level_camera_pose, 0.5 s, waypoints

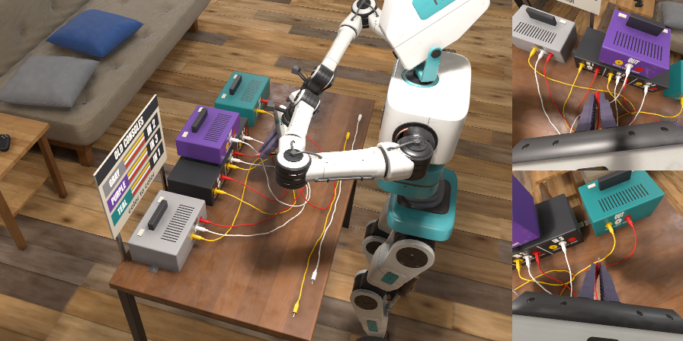R 100 1237 1543, -44 87 22, 71 18 68, 11. L 17 1164 1277, -48 87 12, -11 -19 97, 11. Base. Camera 1343, 0 70 72, 100 1 0
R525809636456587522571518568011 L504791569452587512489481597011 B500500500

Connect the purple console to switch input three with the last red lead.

R507815630447585505545523586000 L497793595456584532521475595000
